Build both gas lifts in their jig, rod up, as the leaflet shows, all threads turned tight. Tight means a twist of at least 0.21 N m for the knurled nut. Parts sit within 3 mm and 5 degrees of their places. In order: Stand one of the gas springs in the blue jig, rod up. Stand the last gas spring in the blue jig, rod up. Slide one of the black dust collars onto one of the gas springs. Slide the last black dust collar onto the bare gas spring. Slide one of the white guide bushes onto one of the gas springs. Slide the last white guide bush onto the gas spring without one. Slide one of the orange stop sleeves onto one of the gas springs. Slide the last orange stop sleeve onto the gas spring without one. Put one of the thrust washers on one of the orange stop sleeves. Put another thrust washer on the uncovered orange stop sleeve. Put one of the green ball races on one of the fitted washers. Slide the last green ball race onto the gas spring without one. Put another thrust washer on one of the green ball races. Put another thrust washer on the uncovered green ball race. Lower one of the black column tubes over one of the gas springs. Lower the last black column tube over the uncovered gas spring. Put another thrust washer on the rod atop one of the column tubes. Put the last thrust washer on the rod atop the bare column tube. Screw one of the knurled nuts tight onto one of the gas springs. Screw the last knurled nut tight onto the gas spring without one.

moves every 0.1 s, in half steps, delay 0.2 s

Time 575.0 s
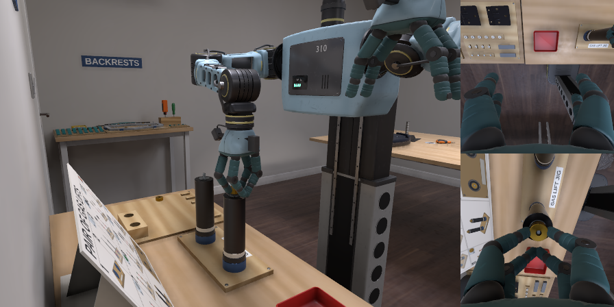C512 R506552409500600500583500556019t519485629i519520630m481503630r481494630e484485482 L562499362500600500448500585112t519566631i519434631m481434631r481566631e630478363

R476498505500660500500e496504507
R476498509500662500500e493498508
R479498516500662500500
R482498519500662500500
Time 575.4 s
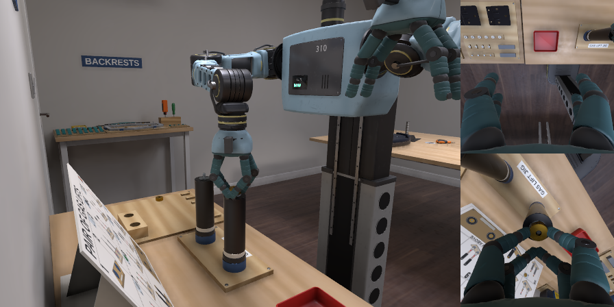C512 R502552408500600500596500472019t519485629i519520630m481503630r481494630e484485482 L562499362500600500448500585112t519566631i519434631m481434631r481566631e630478363

R486498524500660500500
R492498525500660500500e486498520
R497498528500660500500
R502498529500660500500
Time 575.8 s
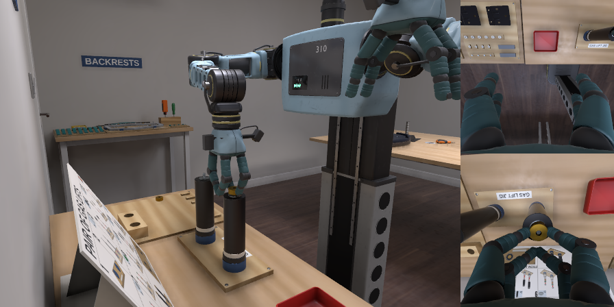C512 R499552411500600500539500408019t519485629i519520630m481503630r481494630e482486484 L562499362500600500448500585112t519566631i519434631m481434631r481566631e630478363

R507498527500662500500
R513498526501662498500e492504514
R517498522501662498500
R520498517501660498500
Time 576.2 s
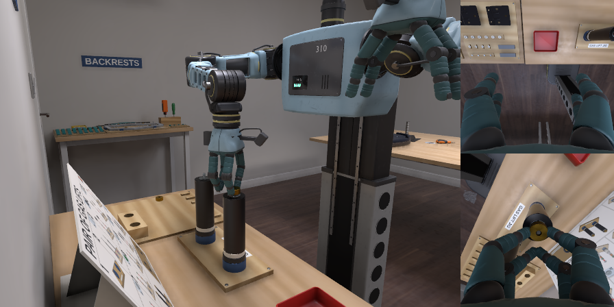C512 R499552415500600500454499411019t518485629i519520630m481503630r481494630e479486488 L562499362500600500448500585112t519566631i519434631m481434631r481566631e630478363

R523498511500660500500
R525498508500660500500e503506495
R526498504500662500500
R524498498498658499500
